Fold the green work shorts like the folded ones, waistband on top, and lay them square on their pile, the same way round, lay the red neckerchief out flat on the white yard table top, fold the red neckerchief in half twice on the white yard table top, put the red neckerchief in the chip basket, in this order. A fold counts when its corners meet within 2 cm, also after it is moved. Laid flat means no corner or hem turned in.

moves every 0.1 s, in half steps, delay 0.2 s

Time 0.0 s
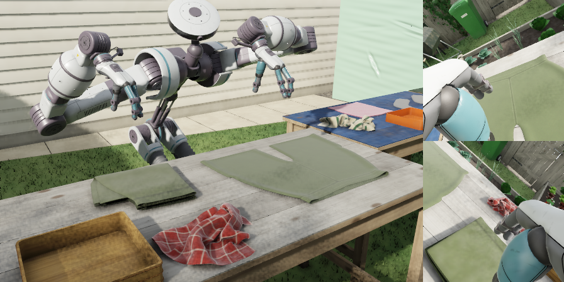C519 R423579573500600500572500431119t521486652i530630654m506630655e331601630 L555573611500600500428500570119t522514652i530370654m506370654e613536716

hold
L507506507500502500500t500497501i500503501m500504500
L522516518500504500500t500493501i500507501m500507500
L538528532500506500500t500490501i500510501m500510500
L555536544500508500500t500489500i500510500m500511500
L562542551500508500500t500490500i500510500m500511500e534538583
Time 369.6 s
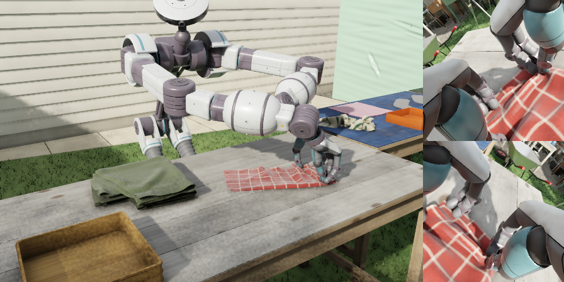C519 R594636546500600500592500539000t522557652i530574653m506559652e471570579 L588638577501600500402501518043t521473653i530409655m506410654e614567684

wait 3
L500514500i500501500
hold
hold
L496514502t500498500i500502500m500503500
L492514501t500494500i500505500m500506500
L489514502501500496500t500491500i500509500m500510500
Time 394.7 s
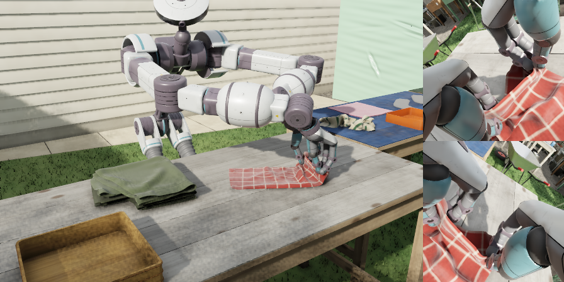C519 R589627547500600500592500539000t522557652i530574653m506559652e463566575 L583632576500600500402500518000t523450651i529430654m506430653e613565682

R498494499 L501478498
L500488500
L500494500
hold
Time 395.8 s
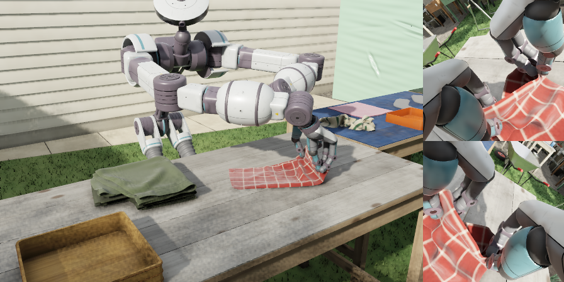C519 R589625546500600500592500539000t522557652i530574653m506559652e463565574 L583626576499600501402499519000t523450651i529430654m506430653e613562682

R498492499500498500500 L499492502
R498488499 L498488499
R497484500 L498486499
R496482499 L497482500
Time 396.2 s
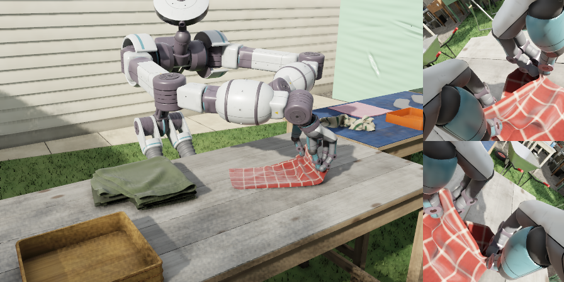C519 R588624546500600500592500540000t522557652i530574653m506559652e463564574 L583625576500600500402500518000t523450651i529430654m506430653e614561682

R493478500 L494478501
R493474500 L493474500
R490470500 L491472499
R488466499 L488468499
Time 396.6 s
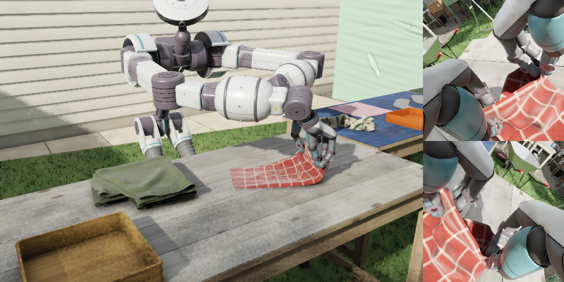C519 R587620546500600500592500540000t522557652i530574653m506559652e462563574 L582621576500600500402500518000t523450651i529430654m506430653e614560682

R485464497e481476492 L486466500
R482460497e480472491 L484462498
R478456497 L482458497e495472489
R477450498 L480452498e493456485
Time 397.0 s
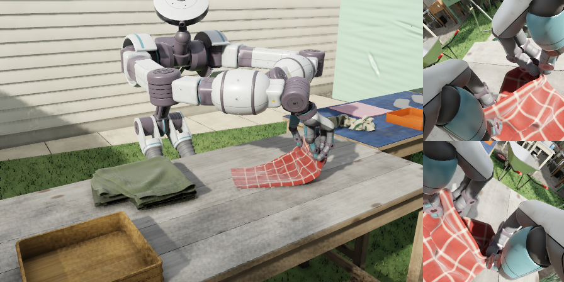C519 R585613545500600500592500540000t522557652i530574653m506559652e459560572 L580614576500600500402500518000t523450651i529430654m506430653e613557681

R473446496 L475448497e492438484
R466442496501502498500 L468446497501502498500e487418481
R459436493 L462440495e482406480
R447432492502504497500 L455434495502504497500
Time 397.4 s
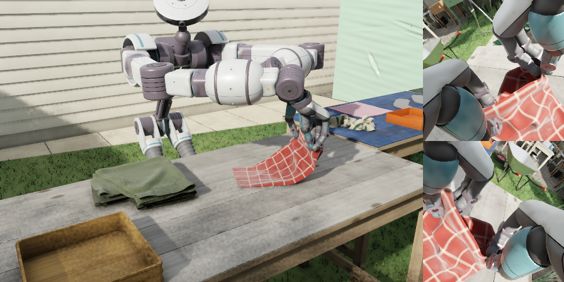C519 R580603545500600499591500540000t522557652i530574653m506559652e454554570 L576605576500600500402500518000t523450651i529430654m506430653e612549679

R441428493502504497500 L449430493501504496500e467392477
R437426492501506496500 L444432492501504496500e459380475
R436426494501506496500 L446424493501504496500e457382482
R433428494502506494500 L443430497501508496500e457410482
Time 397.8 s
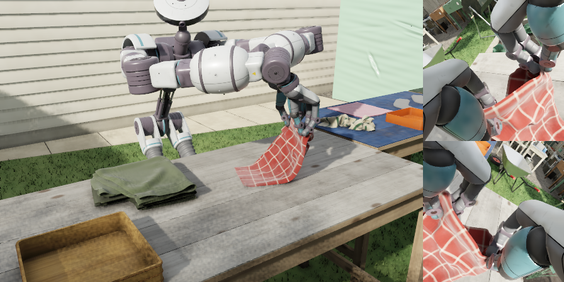C519 R570590543502600500593498538000t522557652i530574653m506559652e442548567 L567592575503600500402503521000t523450651i529430654m506430653e608532674

R436432496502508494500 L446432496502510494500e457418484
R435438495502510494500 L446436496502512494500e462438485
R433436497502514494500 L446438496502512494500e468454487
R432440499500516493500 L450438499500516493500e474462491
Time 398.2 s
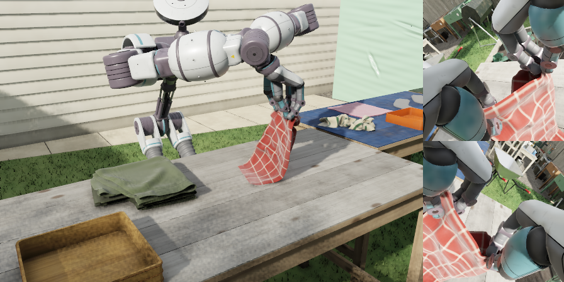C519 R557575543507600500594494533000t522557652i530574653m506559652e427543564 L556578574507600500404507526000t523450651i529430654m506430653e599511671

R435440505500518493500 L454440502500518493500e480462501
R442444513501520491500 L464444513499520492500e489464512
R451448524501522491500 L473448520499522492500e498468523
R456446530499524492500 L483446527499526492500e509470536
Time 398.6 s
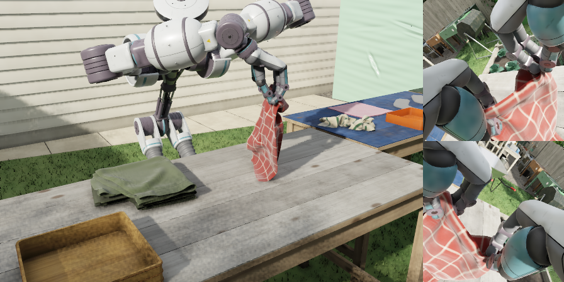C519 R544563543512599499597489522000t522557652i530574653m506559652e410538564 L546566574512599499408511536000t523450651i529430654m506430653e593502669

R458450539499528492500 L487448532499528492500
R456450545499530492500 L489450536497530493500e526492546
R455454546499532492500t503526488 L489454536497532493500e530498548
R458460546499530492500 L490462535497532493500
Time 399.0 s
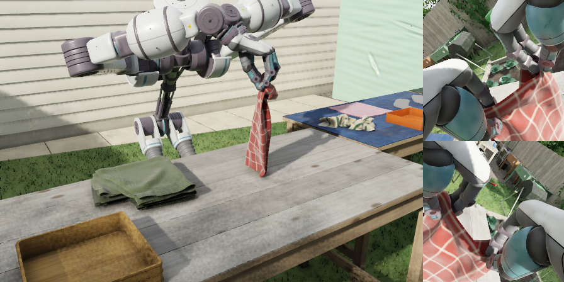C519 R535553549517598495598483504000t522558652i530574654m506559652e394533566 L543556579518598495417518552000t523450651i529430654m506430653e594496675

R460468545497530493500e439468523 L492468531497532493500
R464478543497528493500e451472521 L494480530497528493500
R471484541496526495500e460476518 L496484527498526496500
R479490539498522496500e474482513 L499490526498522496500
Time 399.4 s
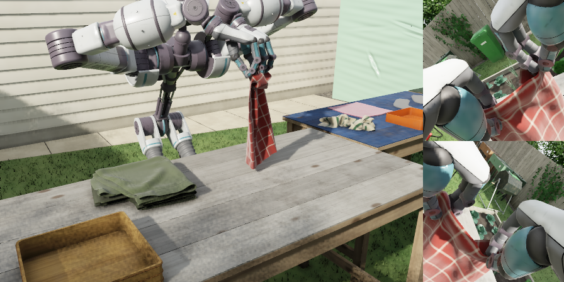C519 R526545558521597489596478483000t522558652i530575654m506559652e381527571 L541548586521597489431523569000t523450651i529430654m506430653e599495684

R485494538498520496500 L504494525497520498500
R489494539498518496500 L506496526497520498500e528522540
R491496537498518499500 L507496525498518499500e531530536
R495496535498516499500 L508496523498516499500e530536531
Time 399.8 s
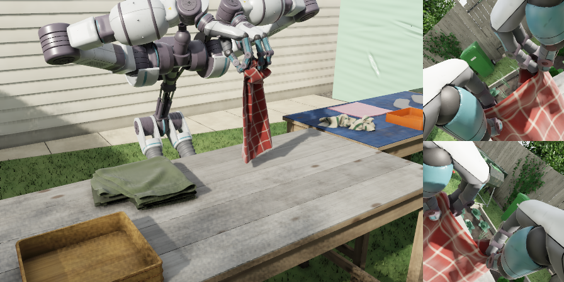C519 R522543566522596484591474469000t523558652i530575654m506559652e374523574 L541546591522596484443526578000t523450651i529430654m506430653e604496693

R497496532498516499500 L509498521498516499500e525534530
R499498529498514499500 L509498519498514499500e524528532
R499498526498512499500 L509498519498512499500
R500498524498510499500 L508498516498510499500
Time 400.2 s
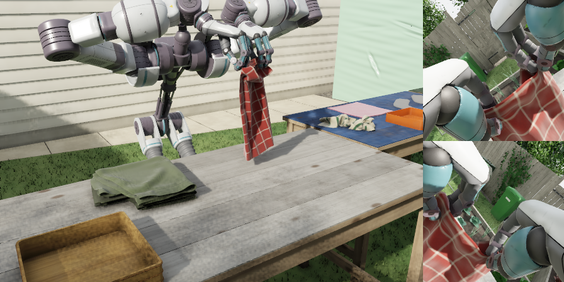C519 R521542572522596480587472459000t523558652i530575654m506559652e374520575 L542545595521596480453528584000t523450651i529430654m506430653e610502700

R499498519498508499500 L507500515498508499500
R500500517500506500500 L505500511500506500500
R501502513500504500500 L504500508500506500500
R501500508500504500500
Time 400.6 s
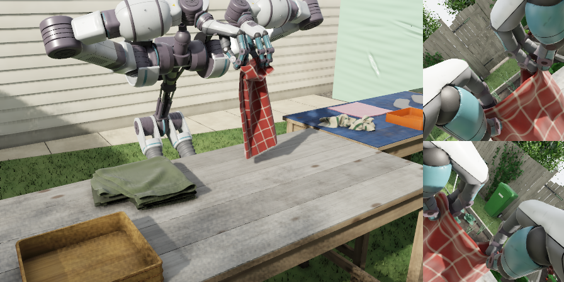C519 R521542577521595478583471453000t523558652i530575654m506559652e376518575 L544545599521595477459529586000t523450651i529430654m506430653e613506706

L503500502
R500500503
hold
hold
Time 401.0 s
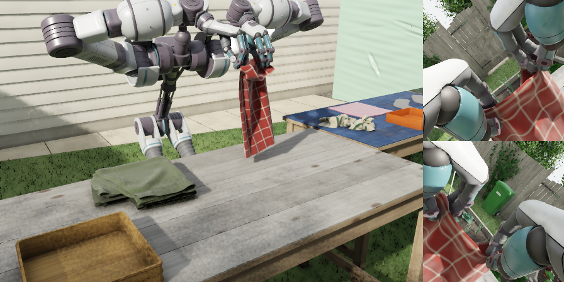C519 R521542578521595477582471451000t523558652i530575654m506559652e377517575 L545545599520595477461529587000t523450651i529430654m506430653e614507708

hold
hold
hold
hold
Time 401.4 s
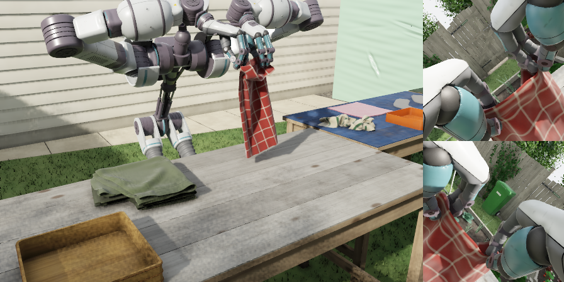C519 R521542578521595477582471452000t523558652i530575654m506559652e377517575 L544545599520595477461529587000t523450651i529430654m506430653e614507708

hold
hold
hold
hold
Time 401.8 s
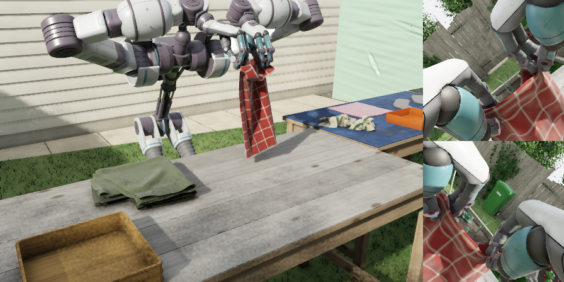C519 R521542578521595477582471452000t523558652i530575654m506559652e377517575 L544545599520595477461529587000t523450651i529430654m506430653e614507708

hold
hold
hold
hold
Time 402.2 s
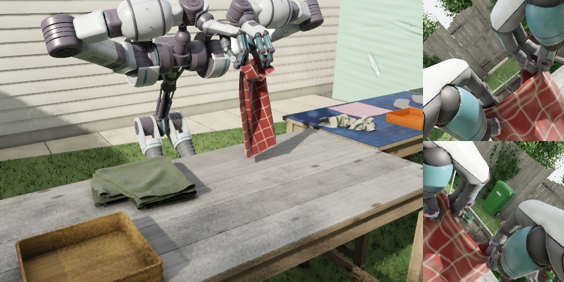C519 R521542578521595477582471452000t523558652i530575654m506559652e377517575 L544545599520595477461529587000t523450651i529430654m506430653e614507708

hold
hold
hold
hold
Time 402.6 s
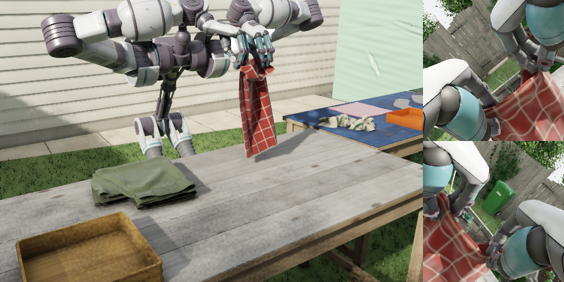C519 R521542578521595477582471452000t523558652i530575654m506559652e377517575 L544545599520595477461529587000t523450651i529430654m506430653e614507708

hold
hold
hold
hold
hold
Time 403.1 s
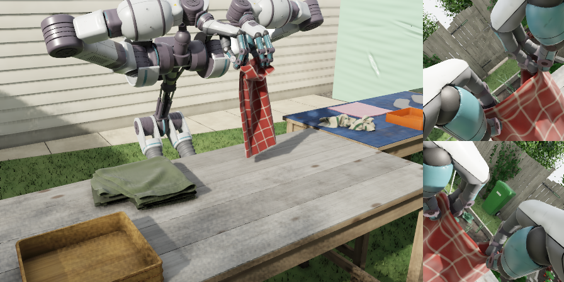C519 R521542578521595477582471452000t523558652i530575654m506559652e377517575 L544545599520595477461529587000t523450651i529430654m506430653e614507708

hold
hold
hold
R498500499500502500500
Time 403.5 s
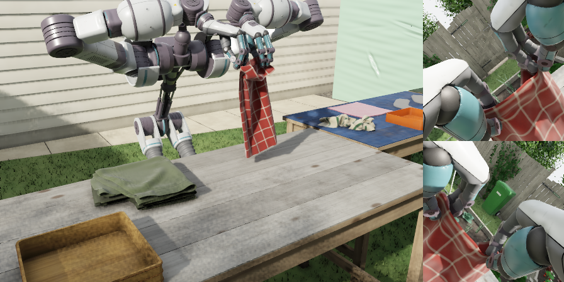C519 R521542578521595477582471452000t523558652i530575654m506559652e377517575 L544545599520595477461529587000t523450651i529430654m506430653e614507708

L500498503498498499500
R497500498501504498500 L502496504497496500500
R497500498501506498500 L502492504499494502500
R497500498501508498500 L503492502499494502500
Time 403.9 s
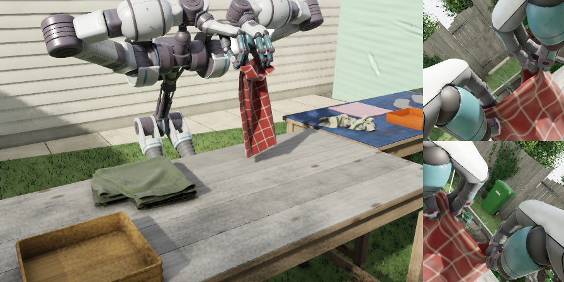C519 R521542578520595477582471451000t523558652i530575654m506559652e377517575 L545545600521595477460530587000t523450651i529430654m506430653e614507708

R497500498500508497500 L503492502499494502500
L503494502
R497502498500504500500 L502494501500496500500
Re500492503
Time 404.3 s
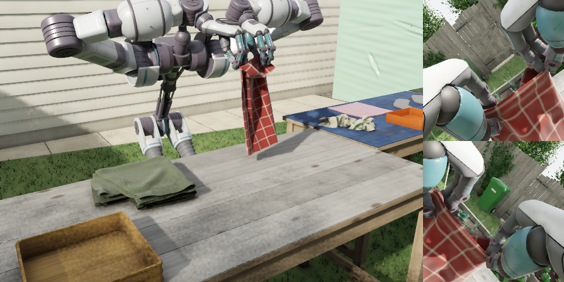C519 R520542578521595477579469446000t523558652i530575654m506559652e377517575 L545543600520595477456530585000t523450651i529430654m506430653e614506708

hold
L502500501
hold
hold
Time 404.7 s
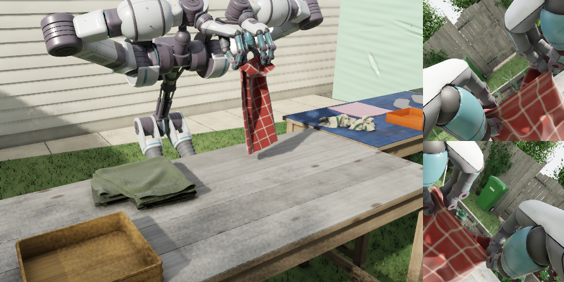C519 R520542578520595476578470446000t523558652i530575654m506559652e377516575 L545543600521595477455530584000t523450651i529430654m506430653e614506708

hold
hold
hold
L500500500
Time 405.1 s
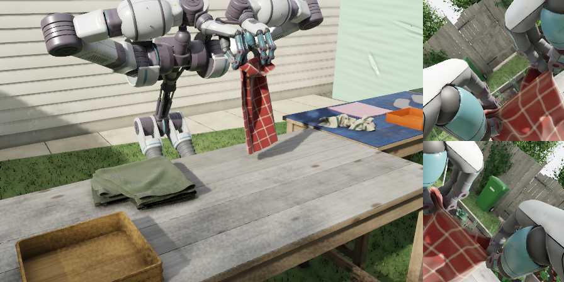C519 R520542578520595476578470446000t523558652i530575654m506559652e377516575 L546543600521595477455530584000t523450651i529430654m506430653e614506708

hold
hold
hold
hold
hold
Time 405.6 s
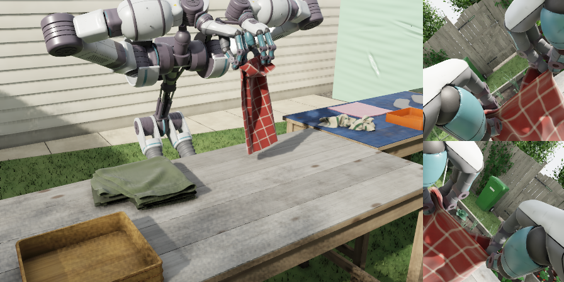C519 R520542578520595476578470446000t523558652i530575654m506559652e377516575 L546543600521595477455530584000t523450651i529430654m506430653e614506708

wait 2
R501506498 L500508500
R503514500 L500516500499500502500
R503522500 L501522498
R500526500502500501500 L501524498e503506500
R500528500 L500526500
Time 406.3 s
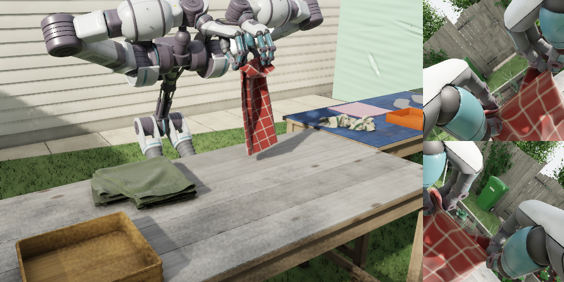C519 R520543577520595477578470446000t523558652i530575654m506559652e377516575 L545544600521595477455530584000t523450651i529430654m506430653e614506708

R500526500 L500526500502500501500
R501526498 L502526497
R505526493 L507526493
R513530485502500501500 L513526485
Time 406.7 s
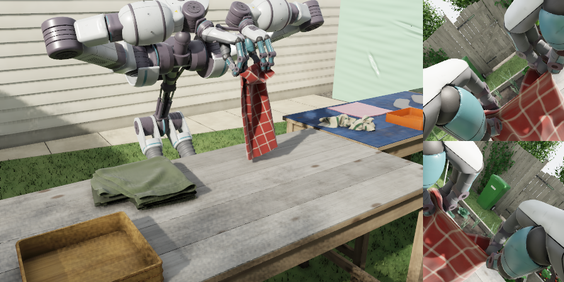C519 R520549577520595477578471445000t523558652i530575654m506559652e377519574 L545549600520595477455530584000t523450651i529430654m506430653e615508707

R521528478e513510492 L521528478
R524526473e517508493 L524526473502500501500e504514498
R525524471e517508493 L527524472e504514498
R526522470502500501500e520510492 L525520471e505514496
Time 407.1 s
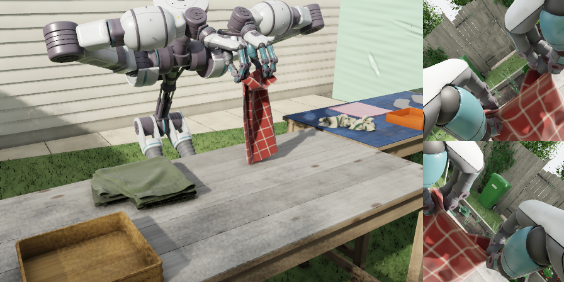C519 R522554575519596478579471445000t523558652i530575654m506559652e379521573 L548554597520595477455529584000t523450651i529430654m506430653e616512706

R528520468e521510491 L528522468e505516496
R532520466e524510490 L532522466502500501500
R531522463500500500500e524514490 L533522464
R530526465e524516490 L532524466
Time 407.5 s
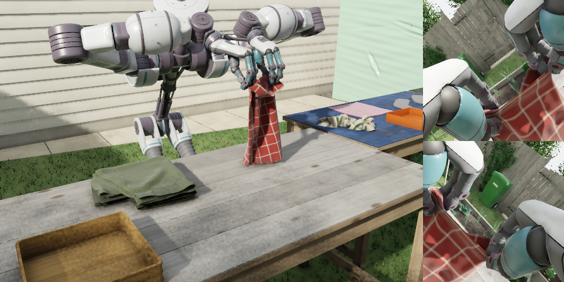C519 R528559569519596479579473445000t523558652i530575654m506559652e383523571 L553559591519596478455528585000t523450651i529430654m506430653e617515706

R529528466e526514491 L530528468499500502500
R530530468500500500500e526512491 L530530468
R530532468502500501500e526512491 L532532466
R532536466 L530536465502500501500
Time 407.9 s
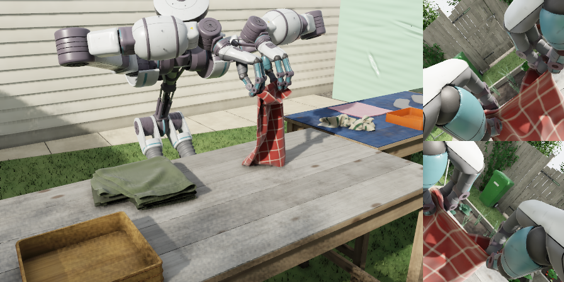C519 R534563562518596479579473445000t523558652i530575654m506559652e389525569 L559564584518596479455527585000t523450651i529430654m506430653e617518704

R530536465 L530536465
R529540466500500500500 L530538468
R528538468 L529538469
R528538468500500500500 L529538469499500502500
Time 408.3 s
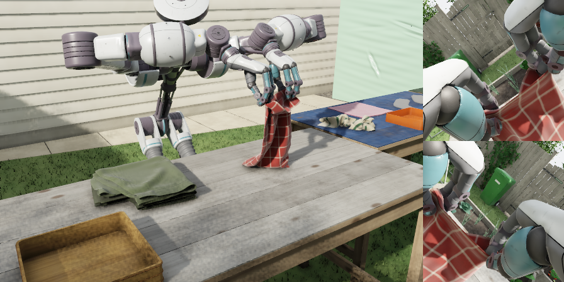C519 R540570555517596480579474445000t523558652i530575654m506559652e394528567 L565571578517597481454525585000t523450651i529430654m506430653e618522702

R528540468502500501500e526516494 L528540468e501516491
R528542468e526516494 L529540469502500501500
R528542468e526518494 L526540470
R526542470500500500500e529520494 L526542470
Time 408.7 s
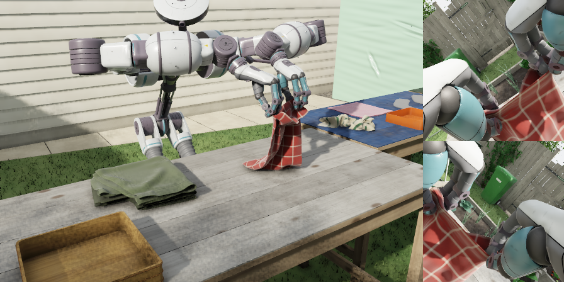C519 R546578549517597481580475445000t523558652i530575654m506559652e400533566 L571579571517597481454525585000t523450651i529430654m506430653e618527700

R526538470 L526540470499500502500
R525538471502500501500 L527540472
R524540473 L526540474502500501500
R526536474 L525536471
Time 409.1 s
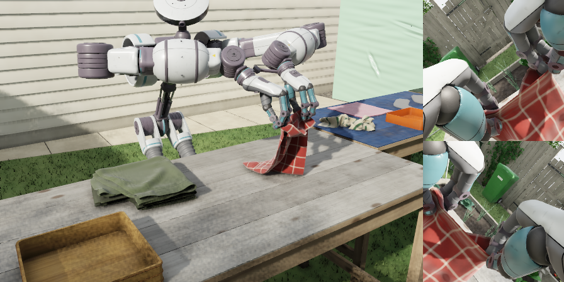C519 R551586542516597482580476445000t523558652i530575654m506559652e405536565 L576587565516597482454524585000t523450651i529430654m506430653e618530697

R524538473500500500500 L524536473
R524536473e528512498 L524534473499500502500
R523534475 L522536476
R521532478500500500500 L522532476e496510488
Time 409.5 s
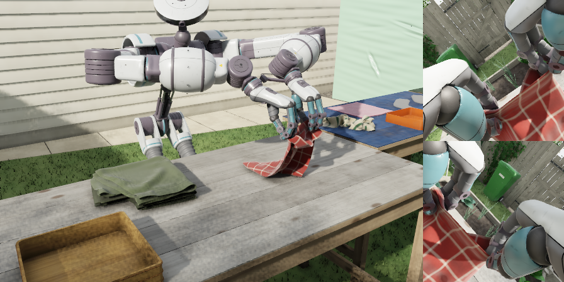C519 R556594537515597483580478444000t523558652i530575654m506559652e411541564 L581595559516597483454523586000t523450651i529430654m506430653e618535694

R518532478 L521532478500500500500
R518530478500500500500 L519530479
R518532478 L518532481502500501500
R518528481500500500500 L518526481
